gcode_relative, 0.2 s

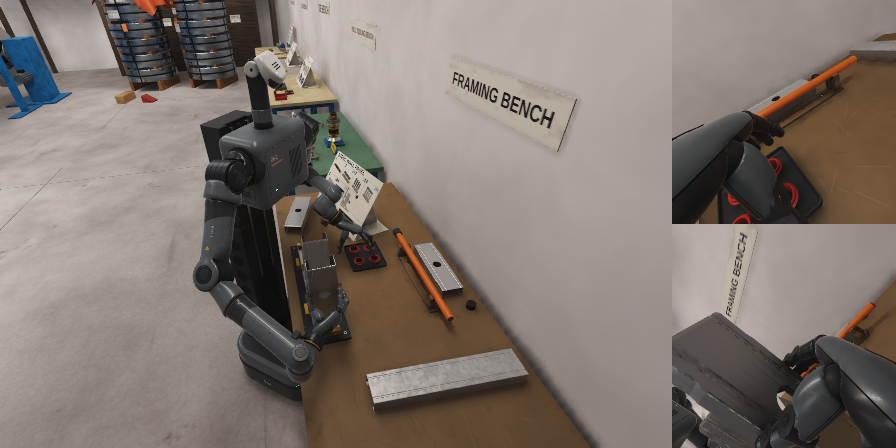R 405 -253 210, -65 74 18, 76 65 5, 83, tips 17 -2 124, 28 97 126, 6 97 125, -17 98 122. L 341 101 101, 22 -19 -96, -87 -49 -10, 96, tips 17 18 120, 30 -111 121, 6 -112 122, -18 -112 118. Base. Camera 809 -873 984, -41 71 -57, 88 47 -3

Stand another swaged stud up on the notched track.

T1 G91 G1 X-1.3 Y-0.2 Z-10.0 A0.4 B-0.2 C-0.5 S67.9
T1 M100 (middle) -1.0 -1.9 0.9
